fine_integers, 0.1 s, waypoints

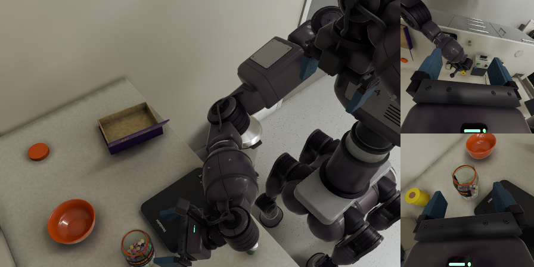R 804 -85 131, 68 -59 -44, -65 -76 0, 94. L 459 -23 442, 0 0 -100, 0 100 0, 94. Camera 898 164 841, -38 -48 -79, -79 61 0
80392,-8490,13114,22393,-8279,13977,9400,45857,-2259,44206,-11,31412,-29,9400

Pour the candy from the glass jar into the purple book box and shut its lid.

82747,-10327,10821,22397,-8277,13966,9400,45820,-2239,44228,-5,31415,-16,9400
